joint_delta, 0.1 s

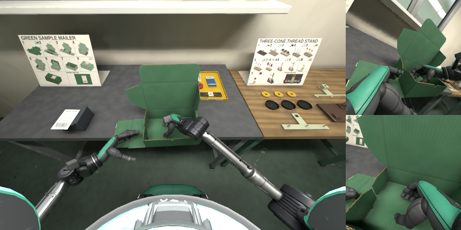R joints 15 25 -43 118 16 -61 61, 408 38 810, -7 53 -85, 100 4 -5, 44, tips 15 17 124, 21 76 125, 5 76 126, -12 77 122, -27 79 109. L joints -38 30 9 119 120 -38 -28, 316 161 833, 10 -94 -32, -99 -6 -12, 96, tips 15 12 123, 21 -106 124, 4 -106 125, -13 -107 122, -28 -103 103. Torso joints 260. Base. Head 0 47. Camera 122 0 1305, 60 0 -80, 0 -100 0

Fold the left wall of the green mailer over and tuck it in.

R500500501484515508496501t500500500m500499500r497514502l500501500 L522433552456539435387500t500500500i500500500m500500500r500500500l500499499 B500500500 E500500
